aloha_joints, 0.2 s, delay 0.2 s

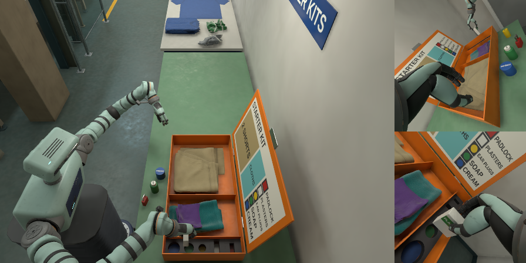R joints 117 66 -94 94 99 -68 74, 637 -178 189, 0 0 -100, 100 9 0, 18, tips 13 23 104, 18 54 105, 3 53 106. L joints 31 76 23 92 143 -107 0, 490 419 243, 16 -20 -97, -62 74 -26, 32, tips 13 -17 104, 18 -62 105, 3 -62 105. Torso joints 161. Base. Camera 677 -549 1238, 1 67 -74, 100 0 0
[0.547, 1.327, 0.402, 1.605, 2.491, -1.860, 0.007, 0.40, 0.013, -0.017, 0.104, 0.018, -0.062, 0.105, 0.003, -0.062, 0.105, 2.037, 1.150, -1.639, 1.648, 1.726, -1.192, 1.294, 0.22, 0.013, 0.023, 0.104, 0.018, 0.054, 0.105, 0.003, 0.053, 0.106, 0.161, 0.000, 0.000, 0.000]

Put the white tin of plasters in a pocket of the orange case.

[0.546, 1.327, 0.403, 1.605, 2.492, -1.861, 0.007, 0.40, 0.013, -0.017, 0.104, 0.018, -0.062, 0.105, 0.003, -0.062, 0.105, 1.962, 0.963, -1.616, 1.297, 1.728, -1.155, 1.171, 0.04, 0.014, 0.031, 0.103, 0.018, 0.049, 0.104, 0.003, 0.050, 0.104, 0.161, 0.000, 0.000, 0.000]
